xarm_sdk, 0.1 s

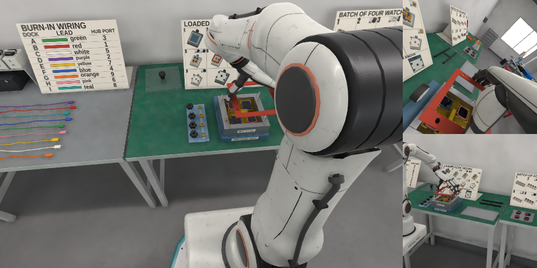R 538 -106 154, 0 -4 -100, -1 -100 4, 136, tips 21 -30 167, 31 164 168, 6 164 170, -17 164 165, -40 151 143. Base. Head -6 54. Camera 14 149 673, 59 -6 -81, -10 -99 0
arm.set_servo_cartesian([538.1, -106.1, 153.6, 177.7, 0.2, -0.4])
arm.set_gripper_position(850)
arm.move_thumb(20.8, -29.6, 166.9)
arm.move_index(30.6, 163.9, 168.3)
arm.move_middle(6.4, 164.3, 169.7)
arm.move_ring(-17.5, 164.2, 165.2)
arm.move_little(-39.6, 151.0, 143.4)
base.move(0.0, 0.0, 0.0)
head.move(-6.0, 53.9)

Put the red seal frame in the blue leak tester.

arm.set_servo_cartesian([544.4, -78.6, 137.9, 178.7, 1.1, 0.1])
arm.move_thumb(19.8, -25.6, 166.9)
arm.move_index(29.6, 151.9, 173.3)
arm.move_middle(6.8, 156.4, 171.6)
arm.move_ring(-17.5, 162.2, 165.2)
arm.move_little(-40.0, 152.8, 142.7)
head.move(-6.1, 53.9)
